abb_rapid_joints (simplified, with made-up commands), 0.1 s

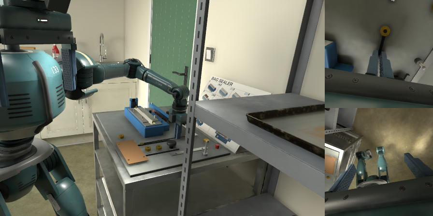R joints 152 35 -120 97 -42 97 -129, 379 -173 383, 0 0 -100, 0 -100 0, 110. L joints 86 88 -99 101 -93 77 66, 367 495 31, 0 1 -100, 80 -61 0, 5. Torso joints 356. Base. Camera 714 -406 481, -41 86 -31, 89 45 5
T_ROB_R: MoveAbsJ [152.3,35.2,-120.3,96.6,-41.5,97.0,-129.3], v10, fine, tool0;
T_ROB_R: g_MoveTo 110.0;
T_ROB_L: MoveAbsJ [86.1,88.5,-99.2,100.9,-93.2,77.2,65.6], v10, fine, tool0;
T_ROB_L: g_MoveTo 4.7;
Set_torso [356.3];
Set_base [0.0,0.0,0.0];

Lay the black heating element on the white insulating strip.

T_ROB_L: MoveAbsJ [86.7,88.8,-98.5,101.2,-93.0,78.5,65.5], v30, fine, tool0;
T_ROB_L: g_MoveTo 0.0;
